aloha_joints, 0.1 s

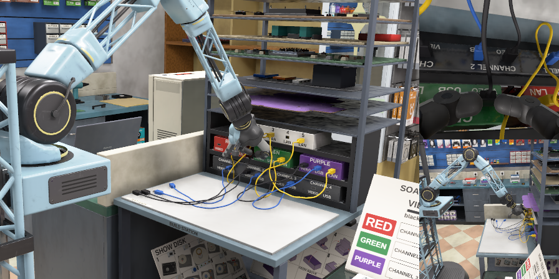R joints -8 47 -9 102 -56 -20 -36, 913 70 133, 65 21 -73, -22 97 8, 12, tips 0 -19 159, 30 104 173, 0 16 161, -30 95 177. Torso joints 629. Base. Camera -443 -999 579, 71 67 -23, 69 -72 3
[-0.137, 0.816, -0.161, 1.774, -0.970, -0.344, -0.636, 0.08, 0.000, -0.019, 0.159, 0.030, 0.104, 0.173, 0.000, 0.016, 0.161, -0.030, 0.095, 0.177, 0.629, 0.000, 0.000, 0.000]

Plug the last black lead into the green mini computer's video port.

[-0.135, 0.821, -0.158, 1.764, -0.975, -0.337, -0.630, 0.00, 0.000, -0.013, 0.156, 0.030, 0.108, 0.170, 0.000, 0.006, 0.156, -0.030, 0.094, 0.177, 0.629, 0.000, 0.000, 0.000]
